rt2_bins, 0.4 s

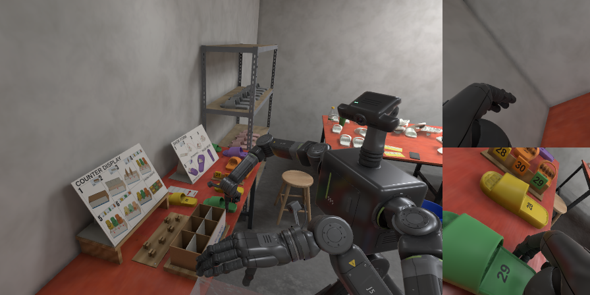R 337 -495 19, 3 -1 -100, -50 -86 -1, 63, tips 15 7 125, 23 86 126, 7 84 125, -10 40 66, -21 39 59. L 531 254 426, 57 -6 -82, -82 9 -57, 96, tips 15 12 123, 21 -106 124, 4 -106 125, -13 -107 122, -28 -104 102. Base. Camera 619 619 867, -19 -90 -40, -98 20 2

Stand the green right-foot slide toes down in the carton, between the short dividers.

0 129 128 135 128 128 128 219 129 141 125 127 119 127 128 119 127 128 128 126 129 128 125 128 128 128 128 128 128 0 128 128 128 128 128 128 128 128 128 128 128 128 128 128 128 128 128 128
